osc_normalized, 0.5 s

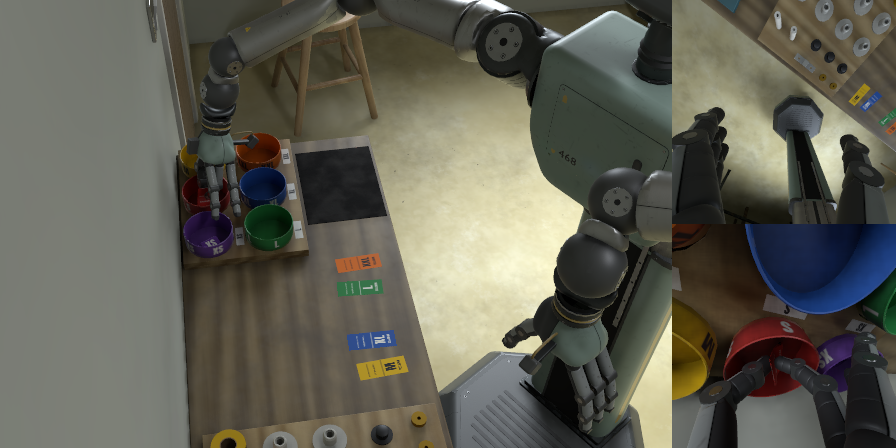R 460 -662 869, 33 14 -93, 12 97 19, 0, tips 0 -20 144, 23 86 142, 0 -4 144, -23 79 145. L 448 185 1183, 0 0 -100, 0 -100 0, 126, tips 0 76 145, 23 -74 147, 0 -74 147, -23 -74 147. Base. Camera 1073 473 2172, -43 -51 -74, -76 65 0

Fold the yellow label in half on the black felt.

[0.003, 0.018, 0.167, -0.003, -0.005, 0.000, 0.62, 0.000, -0.034, 0.016, 0.000, 0.089, -0.070, 0.000, 0.146, 0.027, 0.000, 0.111, -0.081, 0.000, 0.000, 0.000, 0.000, 0.000, 0.000, -1.00, 0.000, 0.000, 0.000, 0.000, 0.000, 0.000, 0.000, 0.000, 0.000, 0.000, 0.000, 0.000, 0.000, 0.000, 0.000]
